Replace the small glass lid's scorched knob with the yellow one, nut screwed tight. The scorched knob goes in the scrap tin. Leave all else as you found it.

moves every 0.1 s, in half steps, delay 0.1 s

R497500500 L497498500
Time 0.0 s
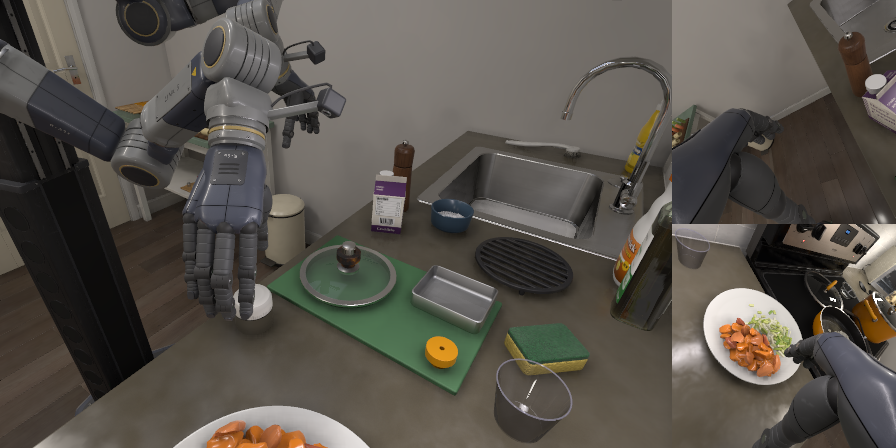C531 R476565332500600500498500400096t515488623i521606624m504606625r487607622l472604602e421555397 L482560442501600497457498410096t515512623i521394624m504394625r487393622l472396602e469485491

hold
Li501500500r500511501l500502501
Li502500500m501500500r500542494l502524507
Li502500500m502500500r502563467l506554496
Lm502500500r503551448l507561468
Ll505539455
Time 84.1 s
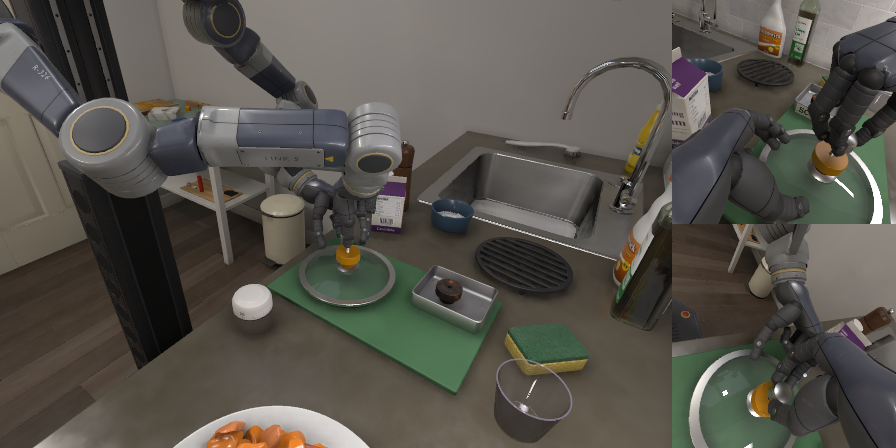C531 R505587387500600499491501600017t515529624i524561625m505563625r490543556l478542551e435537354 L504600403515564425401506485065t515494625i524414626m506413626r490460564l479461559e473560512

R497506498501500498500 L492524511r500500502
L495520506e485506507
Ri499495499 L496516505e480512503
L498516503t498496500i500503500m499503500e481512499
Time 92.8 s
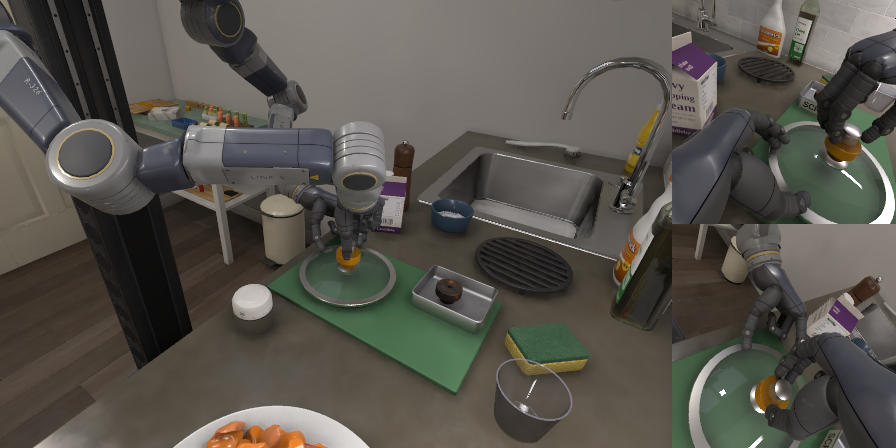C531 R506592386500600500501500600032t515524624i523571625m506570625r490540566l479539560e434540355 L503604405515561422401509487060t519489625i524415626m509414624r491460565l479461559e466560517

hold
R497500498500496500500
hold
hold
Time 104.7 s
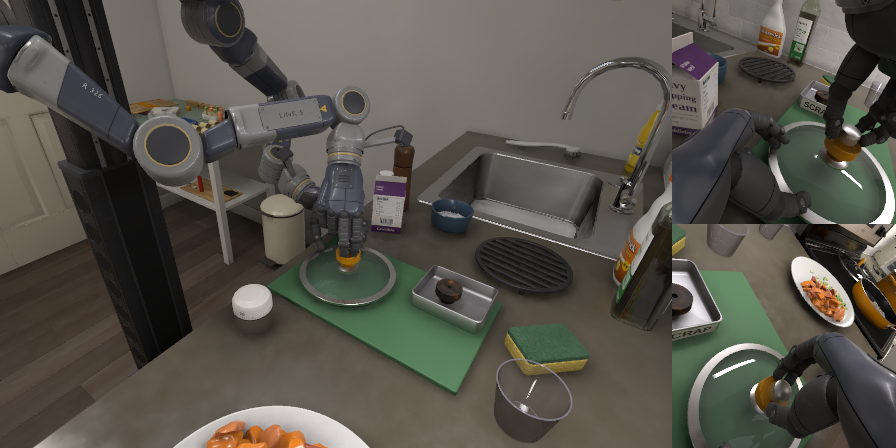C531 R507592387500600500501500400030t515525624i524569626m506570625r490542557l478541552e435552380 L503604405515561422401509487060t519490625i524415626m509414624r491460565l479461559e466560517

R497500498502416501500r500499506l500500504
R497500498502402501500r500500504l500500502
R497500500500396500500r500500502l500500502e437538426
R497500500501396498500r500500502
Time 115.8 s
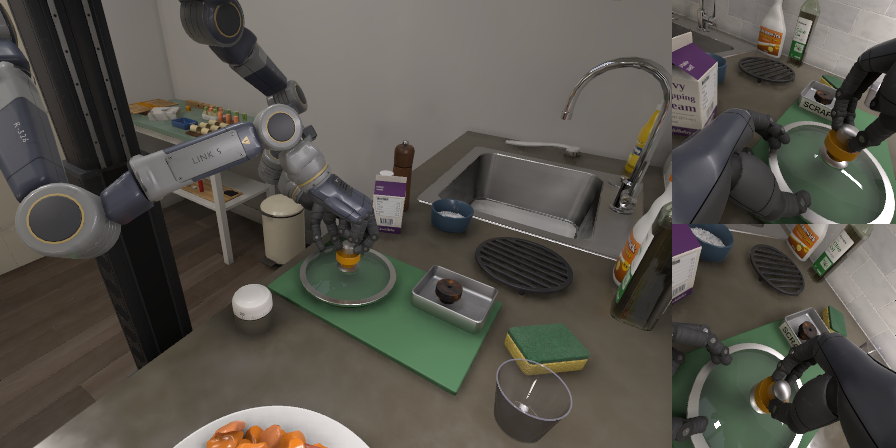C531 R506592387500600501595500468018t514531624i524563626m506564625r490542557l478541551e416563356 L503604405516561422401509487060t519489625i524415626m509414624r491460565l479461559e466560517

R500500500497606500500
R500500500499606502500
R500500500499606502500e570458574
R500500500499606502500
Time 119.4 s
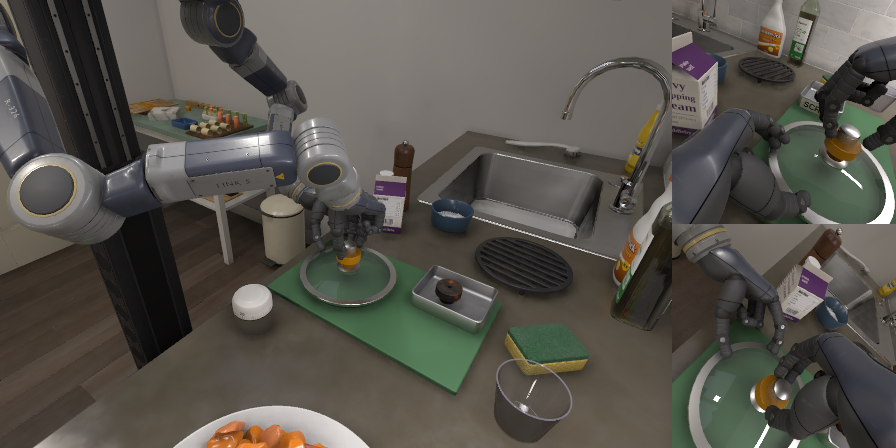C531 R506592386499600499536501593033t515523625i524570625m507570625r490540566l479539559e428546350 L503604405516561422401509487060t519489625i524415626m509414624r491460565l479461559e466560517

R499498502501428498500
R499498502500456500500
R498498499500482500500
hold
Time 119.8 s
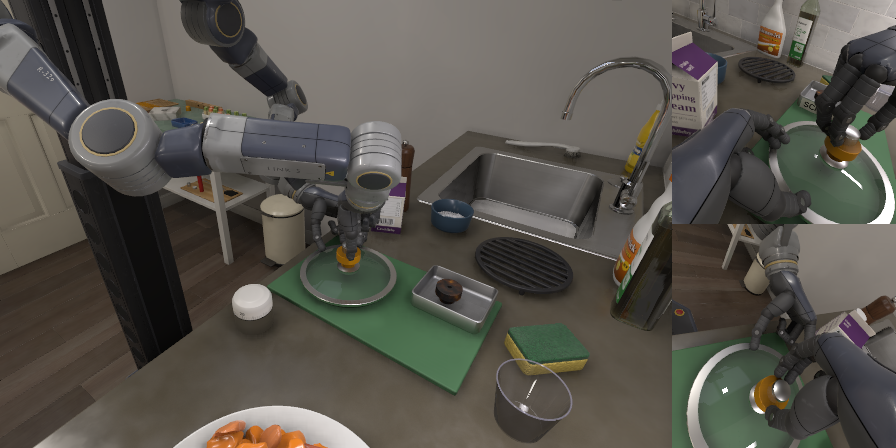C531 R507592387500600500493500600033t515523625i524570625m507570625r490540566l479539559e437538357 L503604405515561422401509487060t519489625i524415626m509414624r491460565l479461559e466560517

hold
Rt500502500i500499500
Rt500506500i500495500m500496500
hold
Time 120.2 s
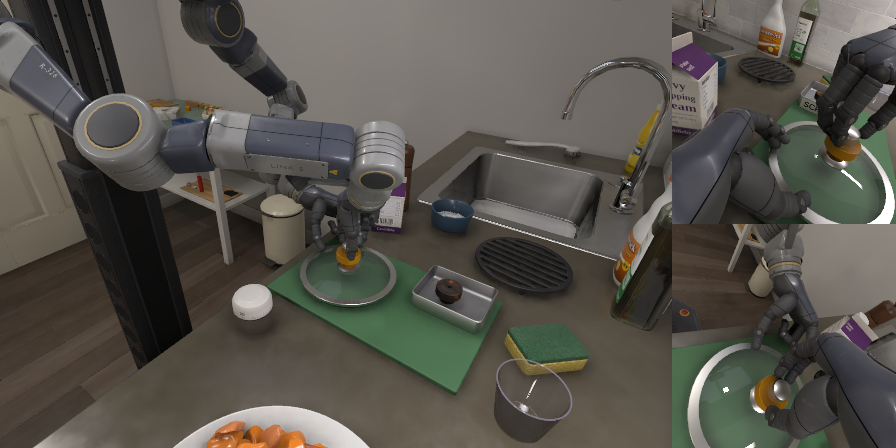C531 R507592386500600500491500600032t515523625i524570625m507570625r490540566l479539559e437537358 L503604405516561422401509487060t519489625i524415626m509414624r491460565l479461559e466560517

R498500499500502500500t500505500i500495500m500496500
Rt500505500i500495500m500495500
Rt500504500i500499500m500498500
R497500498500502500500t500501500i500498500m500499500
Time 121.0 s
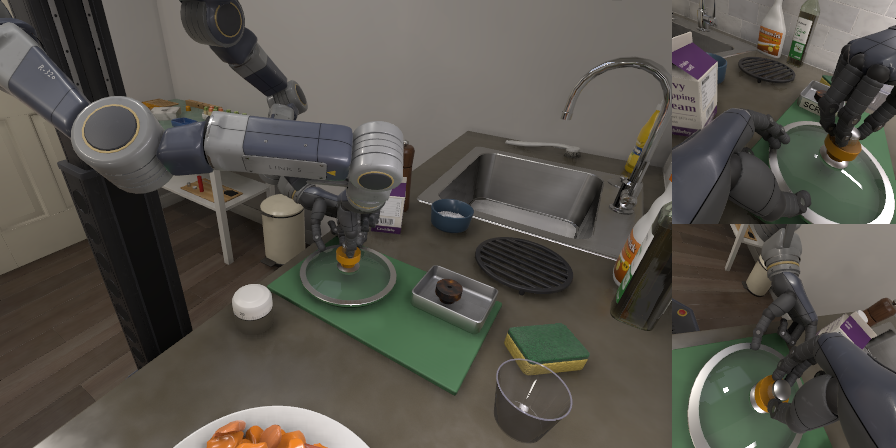C531 R507592386500600500494500600020t515531624i524565626m506566625r490540565l479540558e437538357 L503604405515561422401509487060t519489625i524415626m509414624r491460565l479461559e466560517

R498500499500544500500t501515495i498490497m500492497r500500497l501501498e458534462
R498500499500564500500t503515495l501501498
R497500500500584500500r500500497l500500498
R497500500500598500500l500500498
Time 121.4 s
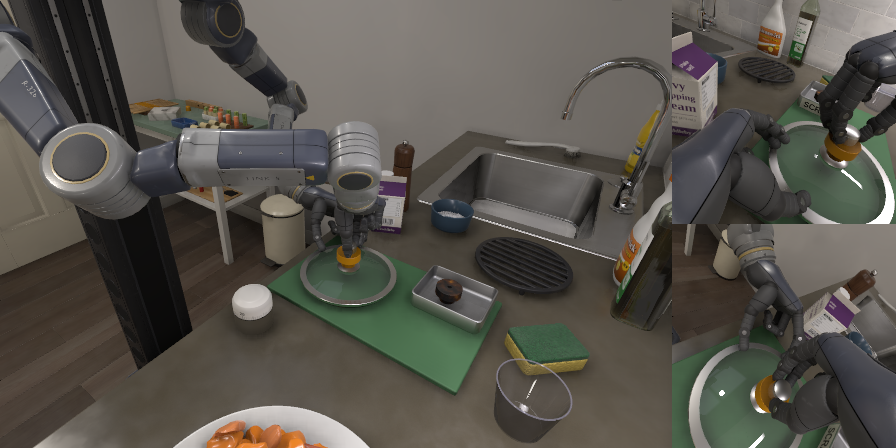C531 R506592386500600499525501597018t514532624i524564625m506565625r490540561l479540555e428545350 L503604405516561422401509487060t519489625i524415626m509413624r491460565l479461559e466560517

R497498500501600498500r500501497l500500498
R497498500501598498500
R499500502500596500500r500501498l500501498
R499500502500596500500
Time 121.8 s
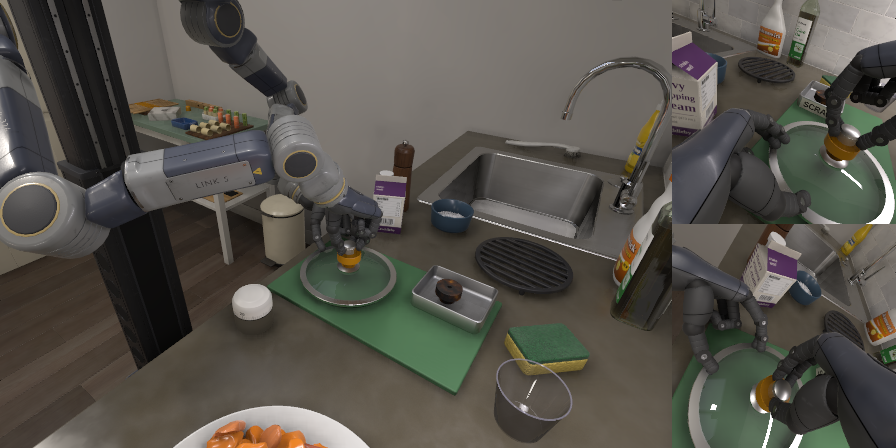C531 R506592386500600500583500556018t514532624i524564626m506565625r490541558l479540553e414557346 L503604405516561422401509487060t519489625i524415626m509413624r491460565l479461559e466560517

R499498502499598502500r500501498e505518531
R499498502499604502500
R500500500498606499500
R500500500498606499500t503515496r500502499e552490558
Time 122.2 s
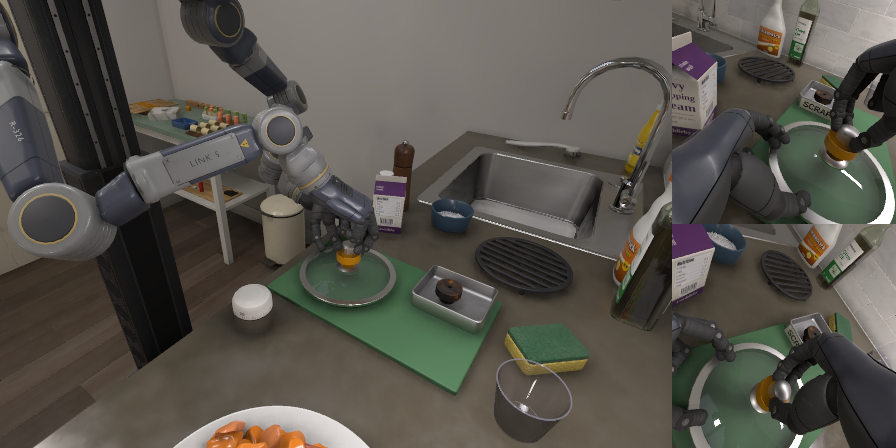C531 R506592387499600500599501485018t514531624i524564625m506565625r490541556l478541551e414562353 L503604405515561422401509487060t519489625i524415626m509414624r491460565l479461559e466560517

R500500500499608502500
R501500498499608502500
R498498499499606502500
R498498499500604500500
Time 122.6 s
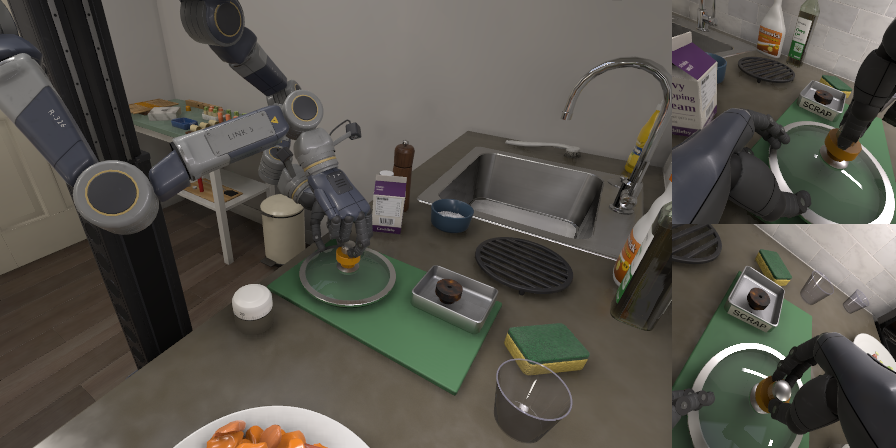C531 R506592387500600500550500413018t514530624i524563625m506564625r490543556l478541551e429557371 L502604405515561422401509487060t519489625i524415626m509414624r491460565l479461559e466560517

R498500499498592499500e555448568
R498498499498572499500
R497498498500546500500
hold
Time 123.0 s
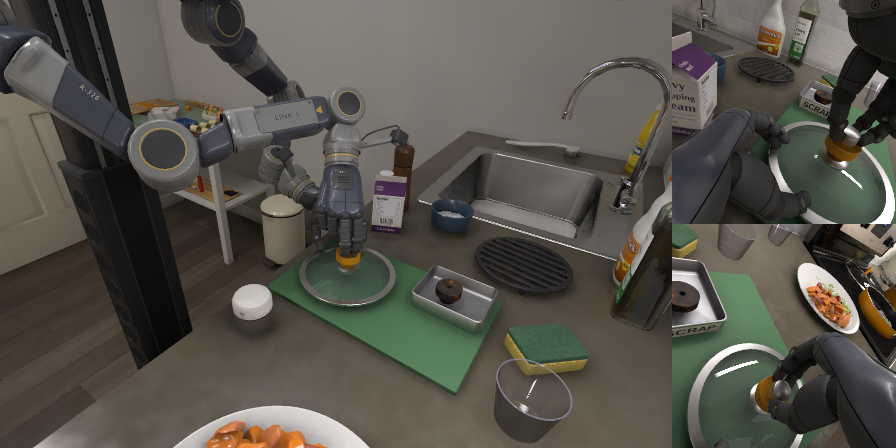C531 R506592387500600500490500400018t514531624i524563625m506564625r490543556l478541551e438547383 L503604405515560422401509488060t519490625i524415626m509414624r491460565l479461559e466560517

hold
R498498499500500500500i499492498m500494498
Rt501508498i499496499m500497499
Rt500499500i500501500m500501500
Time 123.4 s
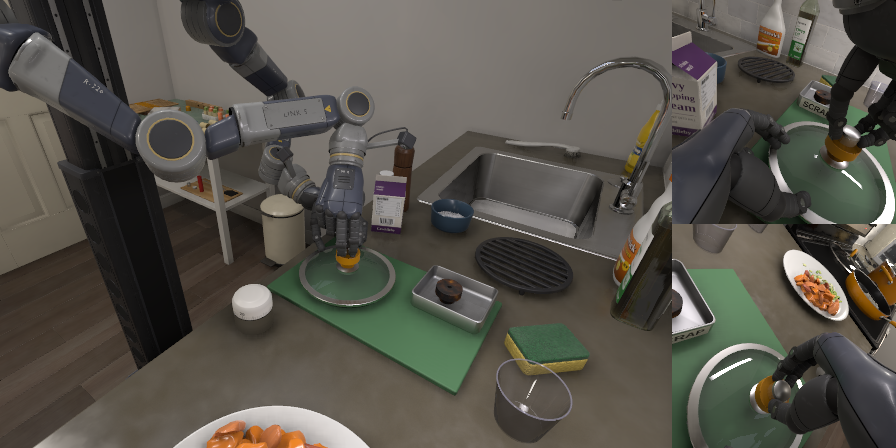C531 R506592387500600500486500401018t514531624i524563625m506564625r490543556l478541551e438547383 L502604405515561422401509488060t519490625i524415626m509414624r491460565l479461559e466560517

R498500499500498500500t500498500i500502500m500501500
R498500499500496500500t500497500i500503500m500503500
R498500499500486500500t500497500i500504500m500504500
R498500499500474500500t501495500i500505500m500505500r500498502l500499501
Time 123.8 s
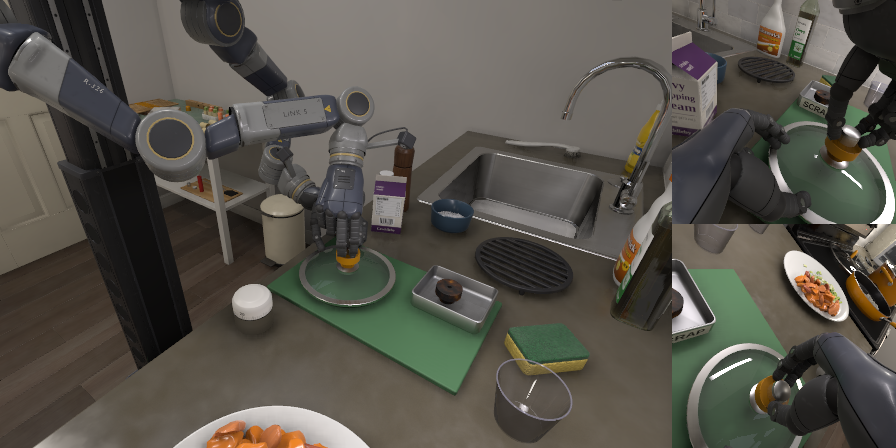C531 R506592387500600500487500401023t514528624i524565626m506566625r490543556l478541551e438547383 L502604405515561422401509488060t519490625i524415626m509414624r491460565l479461559e466560517

R496500499500456500500m500503500r500499504l500499503
R498500499500438500500r500498507l501497504
R498500499500418500500l501499505
R498500499500402500500r500500504e444542424
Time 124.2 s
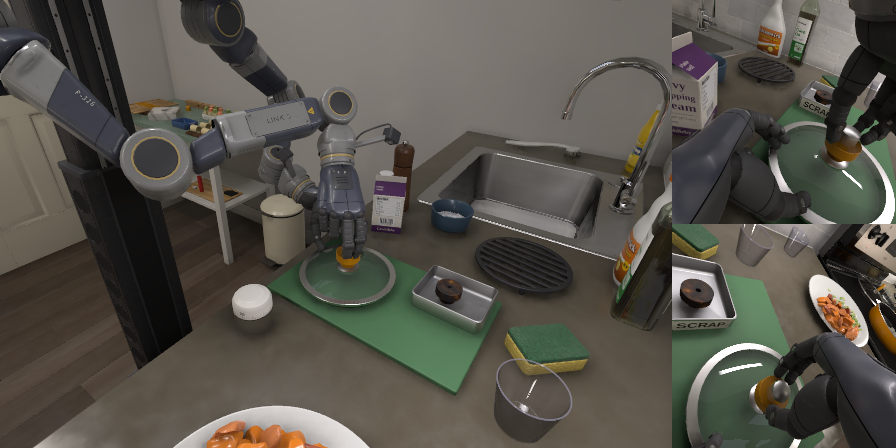C531 R506592387500600499519500402032t515523624i524570626m506570625r490541560l478540554e433553376 L503604405515561422401509487060t519490625i524415626m509414624r491460565l479461559e466560517

R496500499502396501500r500500502l500500503
R497500500502394501500r500500502
R498498499500394500500l500500502e441518434
R498498499500394500500r500500502
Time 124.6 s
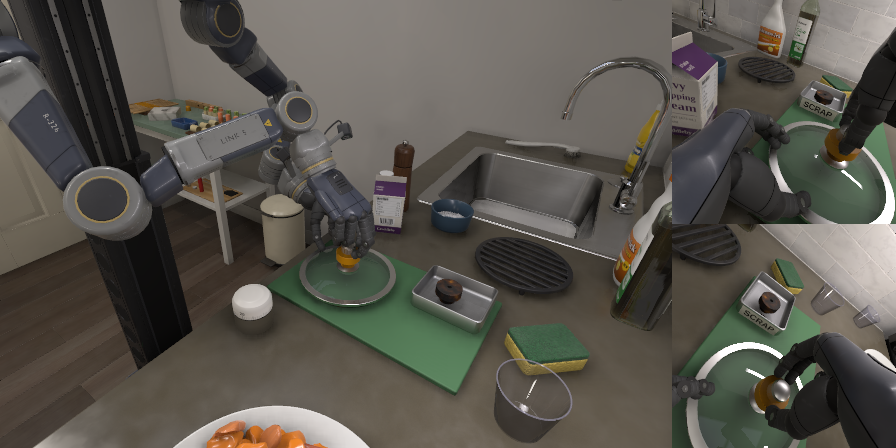C531 R506592387499600500587500451032t515523624i524570626m506570625r490541564l478539558e418562357 L503604405515561422401509487060t519490625i524415626m509414624r491460565l479461559e466560517

R498500499503396500500r500499501
R500500497503400500500e478482452
R500500497500402500500
R500500497500404500500
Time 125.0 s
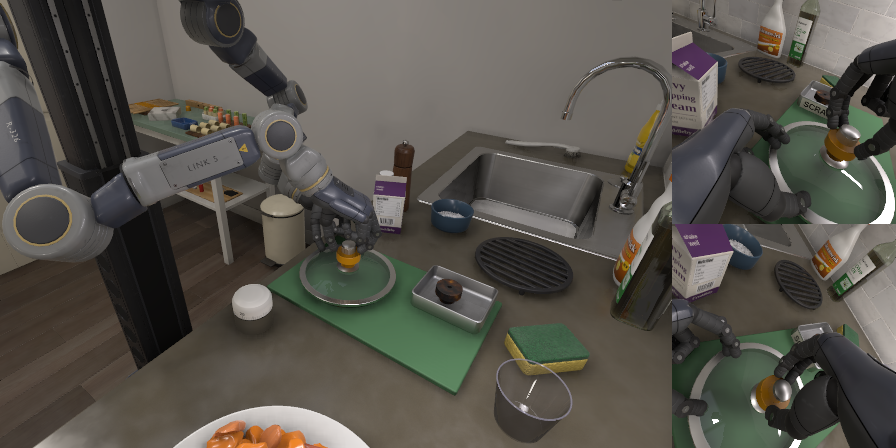C531 R506592387500600499597500525032t515523624i524570626m506570625r490540566l478539559e413559347 L503604405516561422401509487060t519490625i524415626m509414624r491460565l479461559e466560517

R501500496502402501500
R501500496502400501500
R501500498502398501500
R500500500500398500500
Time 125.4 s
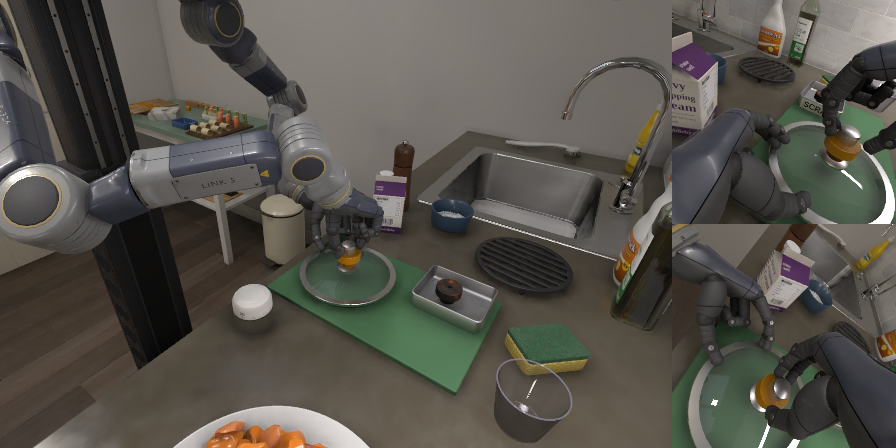C531 R506592386500600499554501584032t515523624i524571626m506570625r490540566l478539559e423549347 L503604405516561422401509487060t519490625i524415626m509414624r491460565l479461559e466560517

R500498500500410500500m501501501
R500498500500428500500
R500498500500452500500
R497500500500478500500
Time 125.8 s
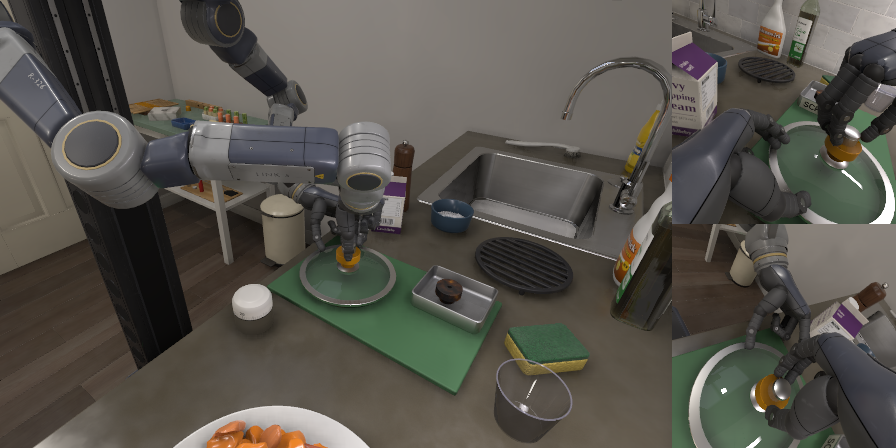C531 R506592386500600499501501600033t515523624i524571626m507571626r490540566l478539559e434539354 L503604405515561422401509487060t519490625i524415626m509414624r491460565l479461559e466560517

R498500499
hold
hold
Rt500505500i500494500m500494500
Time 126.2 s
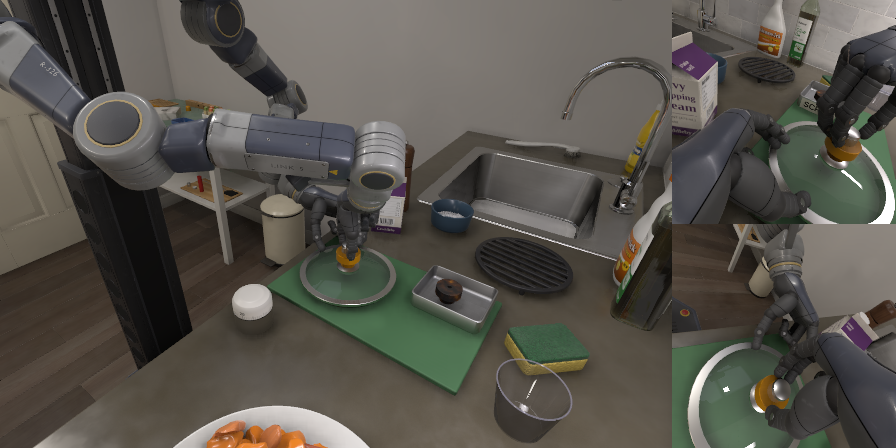C531 R507592386500600500491500600033t515523624i524571626m507571626r490540566l478539559e437537358 L503604405515561422401509487060t519489625i524415626m509414624r491460565l479461559e466560517

R497500500501502498500
Rt500505500i500494500m499494500
Rt500505500i500493500m499493500
R497498498500502500500t500504500i500499499m500499499
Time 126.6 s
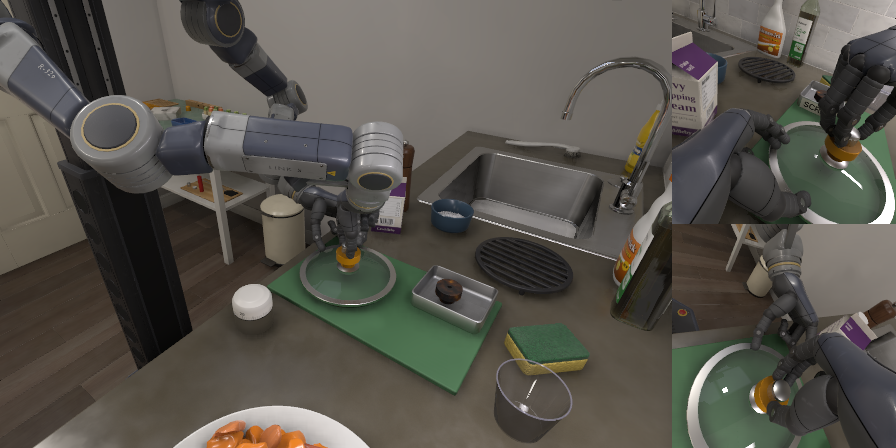C531 R506592386501600500492500600023t515528625i524565626m506565626r490540566l478539559e437537357 L503604405515561422401509487060t519489625i524415626m509414624r491460565l479461559e466560517

Rt500501500i499497499m500498499
R500500497t501507498i499495498m500495497
R498500499500504500500t501512496i499491498m500491497r500500497l501500497
R498498499500514500500t502515495i498490497m500490496
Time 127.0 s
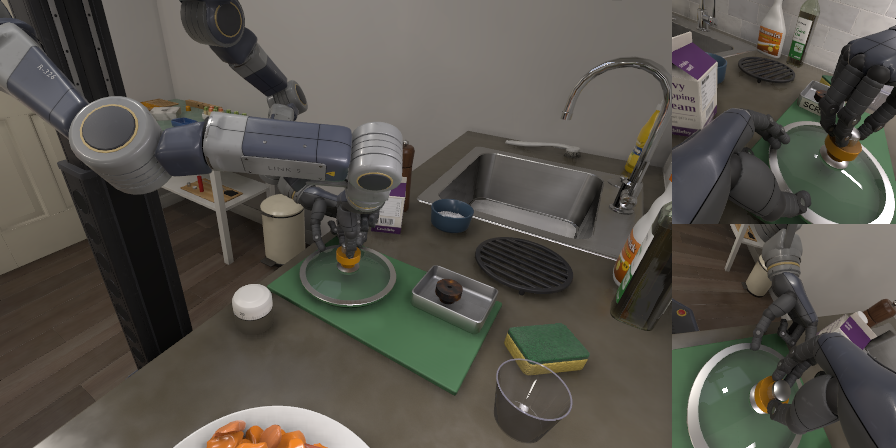C531 R506592386500600500493500600020t515530624i524564626m506565626r490540566l478539559e436538357 L503604405515561422401509487060t519489625i524415626m509414624r491460565l479461559e466560517

R498498499500524500500t501512496i498492498m500491497r500500497
R497500498500544500500t501510497i498493498m499492497r500500497l501500498e461532462
R497500498500564500500i499494498m499493497l500500498
R497500498500584500500t502511497i499493498r500500497l500500498
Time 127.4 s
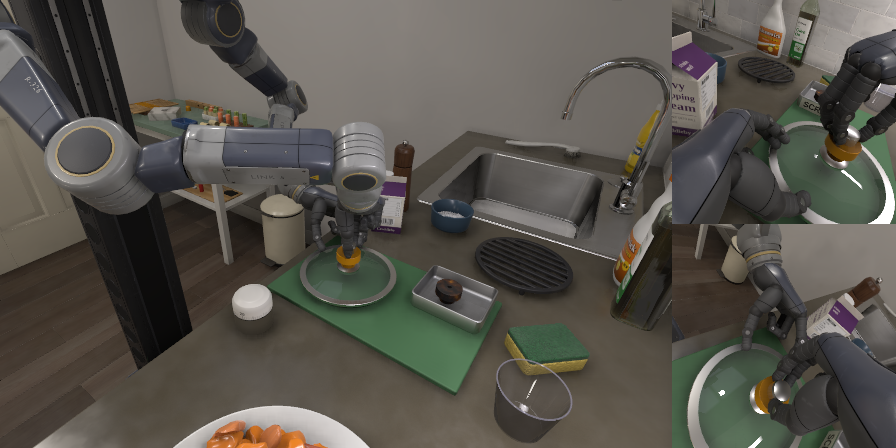C531 R506592386500600500525500597019t515530624i524563626m506564626r491540561l479539555e428545349 L503604405515560422401509487060t519489625i524415626m509414624r491460565l479461559e466560517

R496500499500598500500t502513496i499492498m500492497r500500497l500500498
R497500500500602500500t502515496i498491498m500491497l500501498e433562493
R497500500500602500500r499501498l500501498
R499500502500602500500
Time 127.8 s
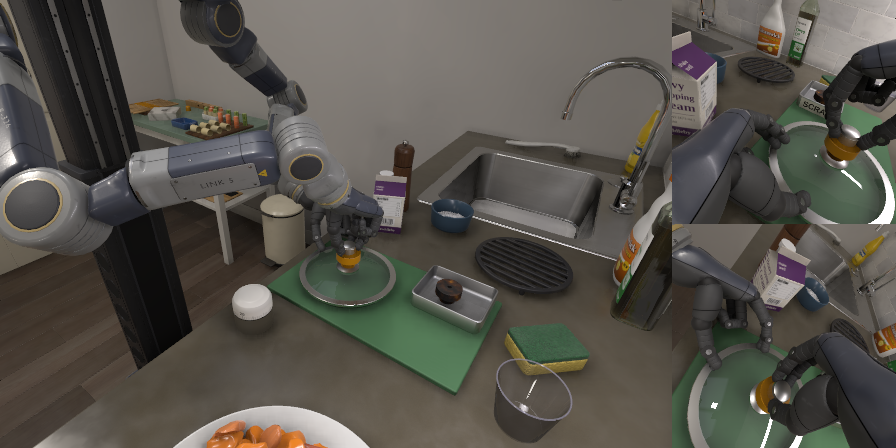C531 R506592386499600500584500555019t515530624i524563626m506564626r490540558l479540553e414557347 L502604405515561422401509488060t519489625i524415626m509414624r491460565l479461559e466560517

R499500502500602500500r500501499l500501499
R499500502500602500500
R499500502500604500500r500501499l500501499
R500500500498606499500
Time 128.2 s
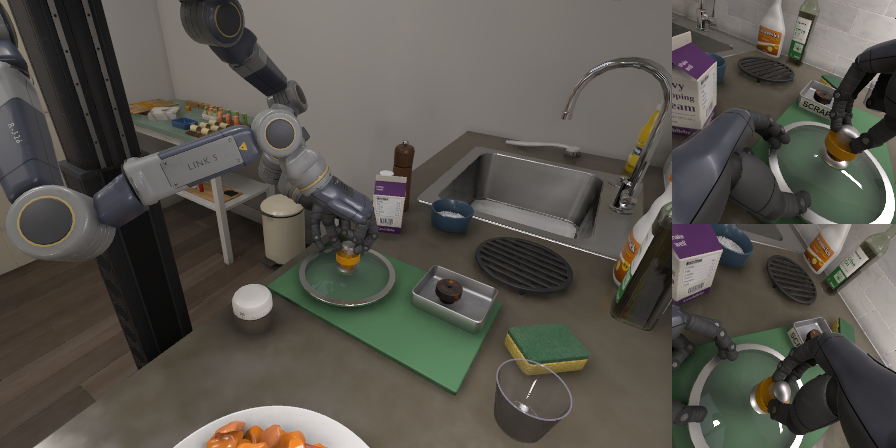C531 R506592387500600501598500481019t515530624i524563626m506564626r490541557l478541552e414563354 L502604405515561422401509488060t519490625i524415626m509414624r491460565l479461559e466560517

R500500500497608500500
R500500500499608502500i499492497r500501499
R500500500499606502500e567464567
R500500500500606500500
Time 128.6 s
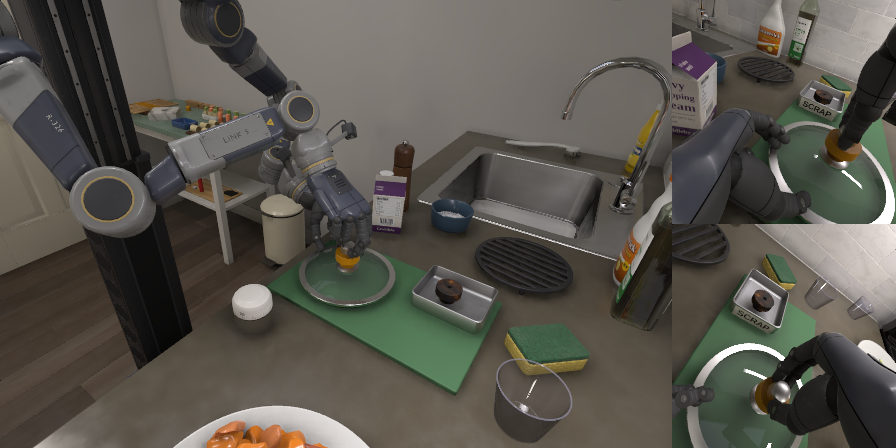C531 R506592387500600500563500422019t515529624i524562625m506563626r490542556l478541551e422561365 L502604405515561422401509488060t519490625i524415626m509414624r491460565l479461559e466560517

R500500500500604500500
R498498499500588500500
R497498500500568500500t501514496i499494499m500493498r499501500
R497500500500540500500t501513496
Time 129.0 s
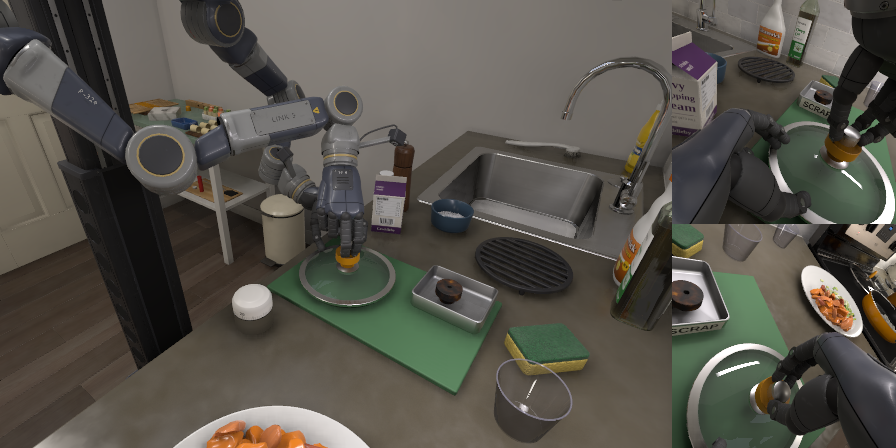C531 R506592387500600500492500400019t515529624i524563625m506563626r490542556l478541551e437549383 L503604405515561422401509488061t519490625i524415626m509414624r491460565l479461559e466560517

Rm500493497
Rt501514496i498493498
hold
Rt501512497i499494498m499494498
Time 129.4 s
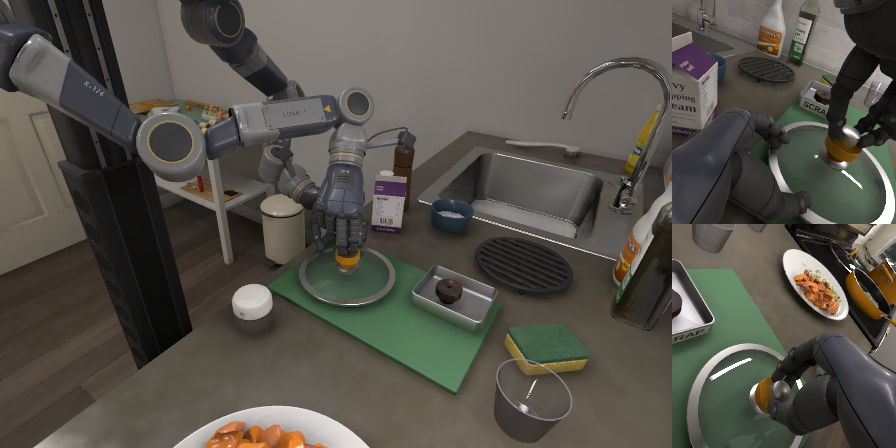C531 R506592387500600500486500401019t515530624i524563626m507563626r490543556l478541551e438548384 L502604405515561422401509488061t519490625i524415626m509414624r491460565l479461559e466560517

Rt500505499i500497499m500497499
Rt500499500i500501500m500501500
Rt500498500i500502500m500502500
R498500499500498500500t500497500i500503500m500503500
R498500499500488500500t500496500i500504500m500504500
R498500499500478500500t500495500i500508500m500507500r500499502l500500502
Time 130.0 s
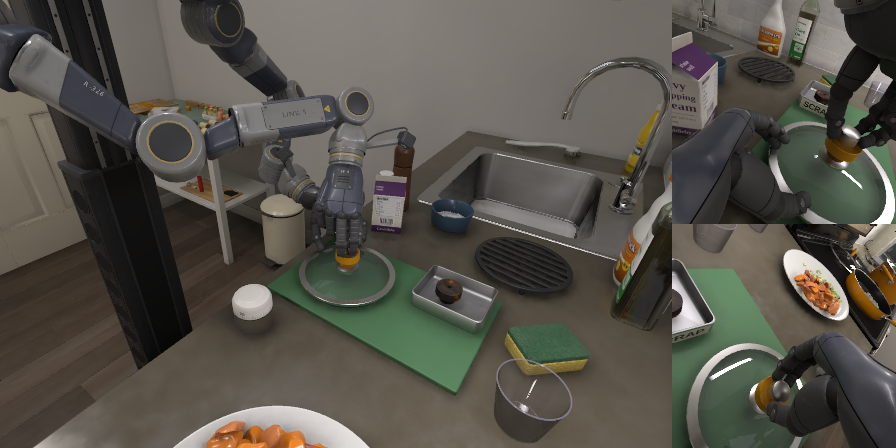C531 R506592387500600500488500401024t515526624i524565626m506566626r490543556l478541551e437549384 L502604405515561422401509488061t519490625i524415626m509414624r491460565l479461559e466560517

R498500499500460500500t500497500i499507500m500505500r500498506l500499503
R498500499500440500500t500499500i499503500r500499505l501497504e468534449
R497500498500420500500l501498505
R497500498500404500500m500499500r500500502l500500503
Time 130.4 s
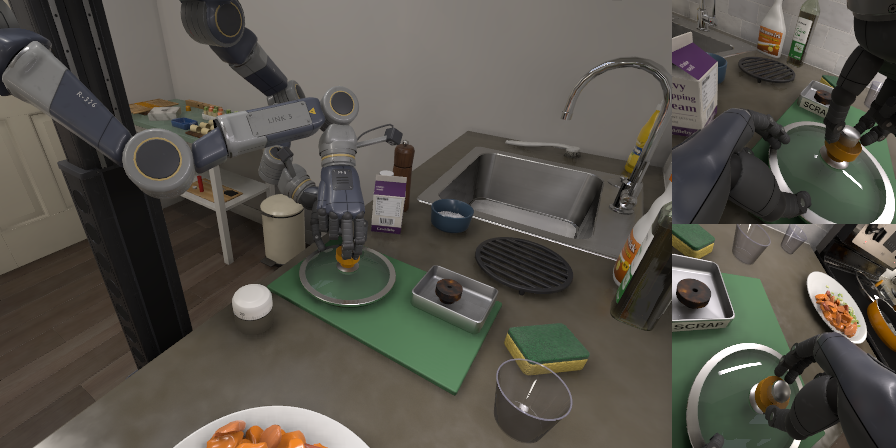C531 R506592387500600500517500401034t515523624i524572626m506571626r490541561l478540554e433554377 L503604405515561422401509487061t519490625i524415626m509414624r491460565l479461559e466560517

R498500499501398498500i500499500r500500502l500500503
R497498500500396500500r500500502e437530431
R497498500500394500500r500500502l501500502
R498500499500394500500r500500502
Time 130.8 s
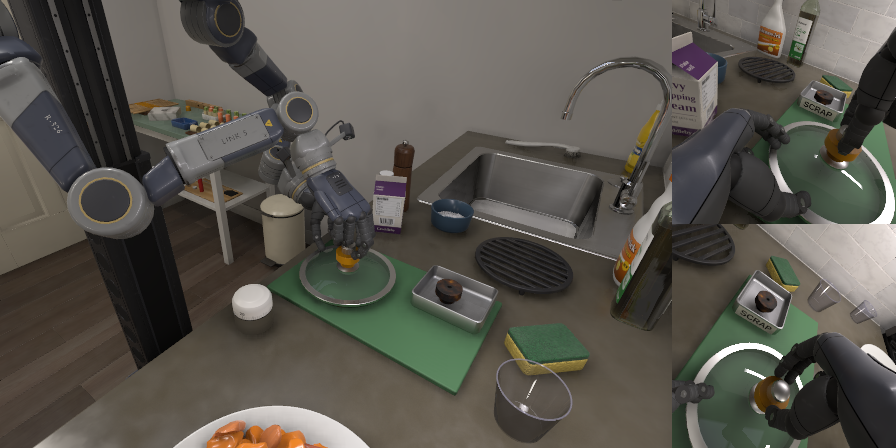C531 R506592387500600500579500439033t515523624i523571626m506571626r490541563l478539558e420562362 L503604405515561422401509487060t519490625i524415626m509414624r491460565l479461559e466560517

R498500499502396501500
R498500499502398501500r500499501e480484450
R500500497501400498500
R501500496501400498500r500499501
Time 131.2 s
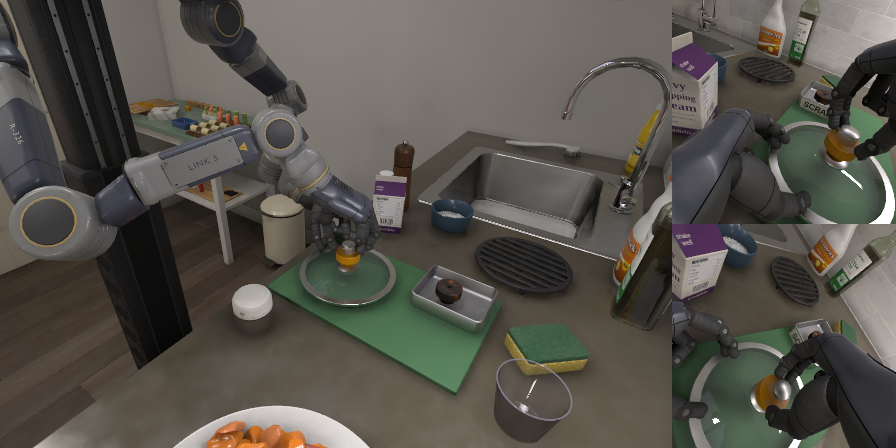C531 R506592387499600500599501513033t515523624i523571626m506570625r490541565l479539559e412562351 L502604405515561422401509487060t519490625i524415626m509414624r491460565l479461559e466560517

R501500496502400501500
R501500496502400501500m500501500
R501500498500398500500
R500500500500398500500
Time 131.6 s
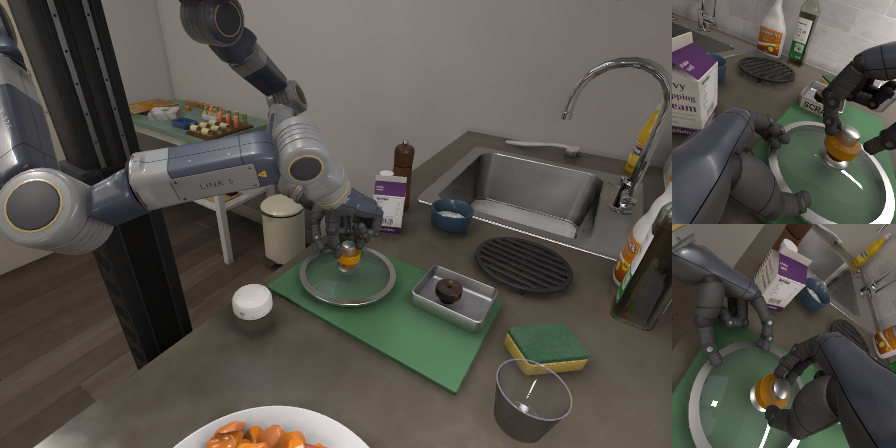C531 R506592386500600500564500577032t515523624i523571626m506570625r490540566l479539559e418554347 L503604405516561422401509487060t519490625i524415626m509414624r491460565l479461559e466560517

R500500500500406500500
R502500501501424498500
R500498500501450498500
R498498499500478500500
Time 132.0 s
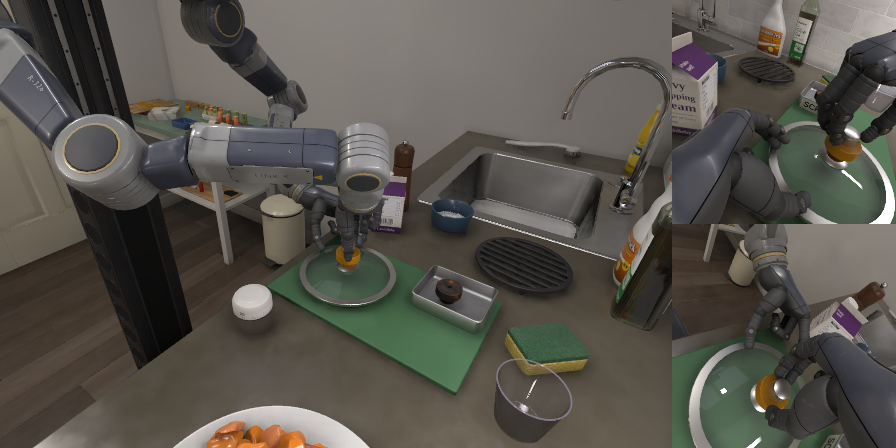C531 R506592386500600500501500600033t515523624i523571626m506570625r490540566l479539559e434540355 L503604405515561422401509487060t519490625i524415626m509414624r491460565l479461559e466560517

hold
hold
R497500500t500504500i500495500m500497500
Rt500505500i500493500m500495500
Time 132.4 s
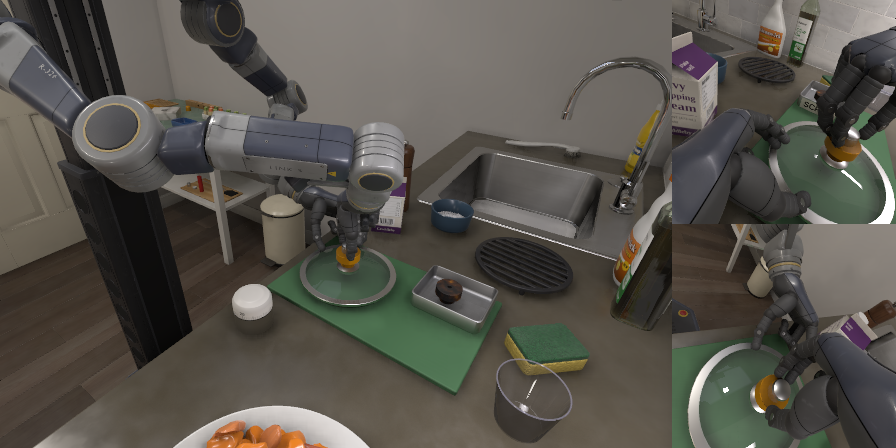C531 R506592386500600500492500600033t515523624i523571626m506571625r490540566l479539559e437538357 L503604405515561422401509487060t519490625i524415626m509414624r491460565l479461559e466560517

Rt500505500i500493500m500495500
Rt500505500m500495500
R498500499500502500500t500505500i500499499m500495500
Rt500502500i500499499m500499500
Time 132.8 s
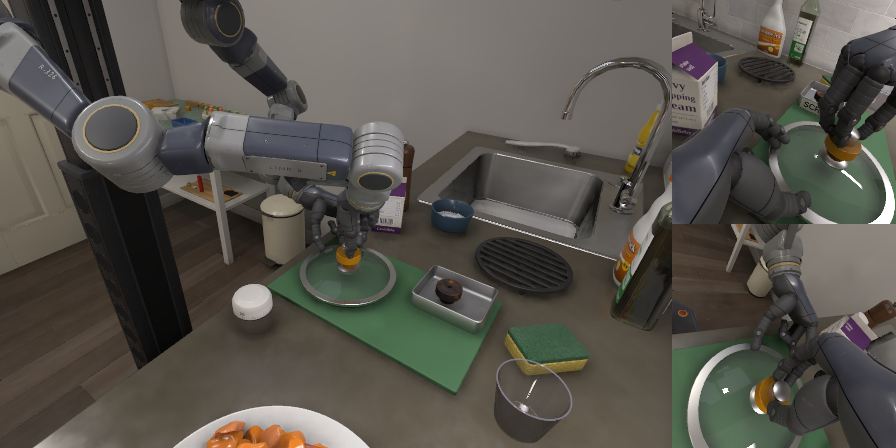C531 R506592386500600500492500600022t515529625i524565626m506565626r490540566l479539559e437538357 L503604405515561422401509487060t519489625i524415626m509414624r491460565l479461559e466560517

R498500499500502500500t501505498i500494498m500497498r500500499
R498500499500504500500t501509497i499492498m500495497r500500497l500500497
R497498500500512500500t501510497
R497498498500526500500t501511497i499493499m500494498r500500497l501500497
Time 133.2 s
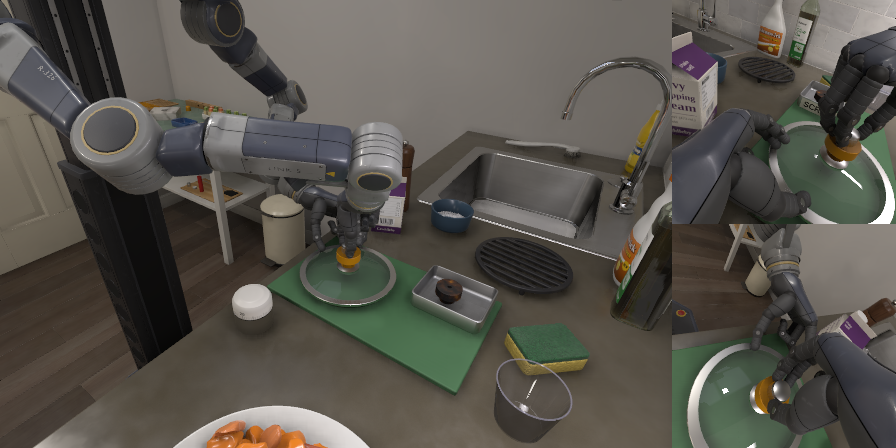C531 R506592386500600500495500600019t515530624i524563625m506564625r490540564l479539558e435539356 L503604405515561422401509487060t519489625i524415626m509414624r491460565l479461559e466560517

R497500498500544500500t501512497i499493499r500500497l501501498e458534462
R497500498498562499500t502512497l501501498
R496500499498580499500t502513496i498492497m499492497r500500497l500500498
R497500500500592500500t503515496i498491497l500500498
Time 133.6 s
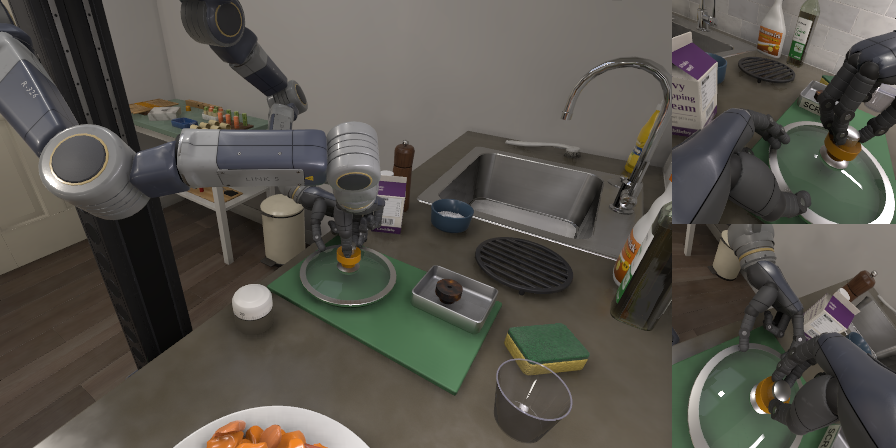C531 R506592386500600499532501595018t514531624i524563626m506565625r490540561l479540555e424549348 L503604405515561422401509487060t519489625i524415626m509414624r491460565l479461559e466560517

R497500500500598500500t503516495m500491497r500501497l500500498
R497500500500598500500t504516495l500501498
R497500500500598500500r500501498l500501498
R499500502500598500500r500501498
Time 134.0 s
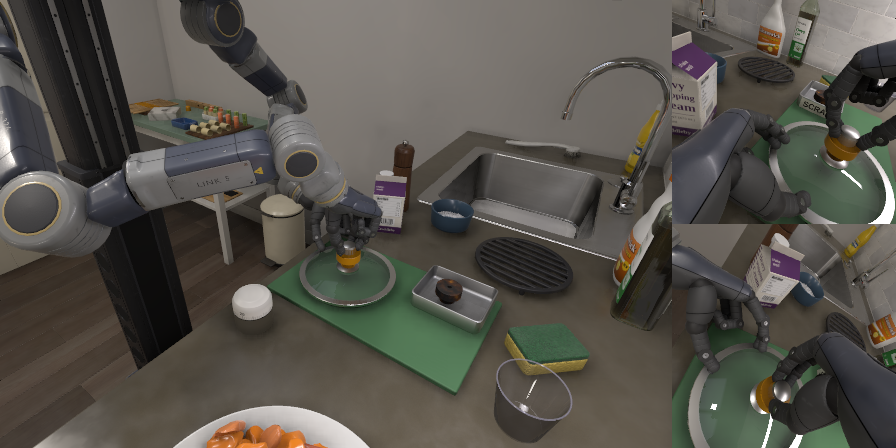C531 R506592386500600500587501550018t514531624i524563626m507564625r490541558l478541552e413559347 L502604405515561422401509488060t519489625i524415626m509414624r491460565l479461559e466560517

R499500502500598500500e500522530
R499500502500598500500
R499500502499598502500r500502499l500501499
R499500502499596502500
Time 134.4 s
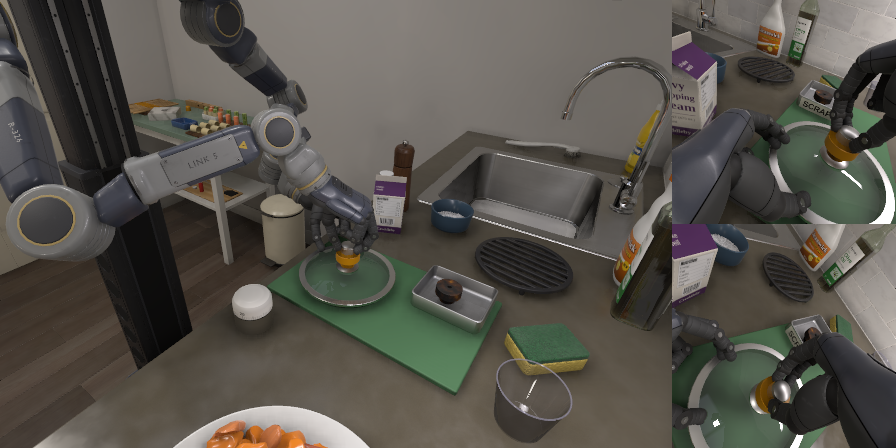C531 R506592387500600501599500488018t515531624i524563626m507564625r490541557l478541551e413563353 L502604405515561422401509488060t519490625i524415626m509414624r491460565l479461559e466560517

R499500502497582500500e545486543
R497498500497562500500
R498498499499534502500
R498498499500512500500
